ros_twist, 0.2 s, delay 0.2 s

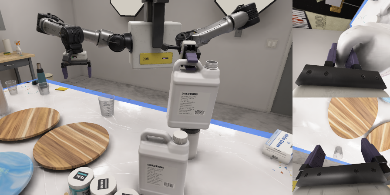R 337 -433 429, 0 0 -100, 0 -100 0, 94. L 542 24 512, 93 -17 -33, -32 3 -95, 25. Base. Camera 1216 -292 691, -89 18 -41, 20 98 1

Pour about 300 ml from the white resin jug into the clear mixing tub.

right_twist: {linear: {x: 0.000, y: 0.000, z: 0.000}, angular: {x: 0.00, y: 0.00, z: 0.00}}
right_gripper: {position: 0.094}
left_twist: {linear: {x: -0.047, y: -0.047, z: 0.005}, angular: {x: 0.01, y: 0.01, z: -0.25}}
left_gripper: {position: 0.000}
cmd_vel: {linear: {x: 0.000, y: 0.000}, angular: {z: 0.00}}
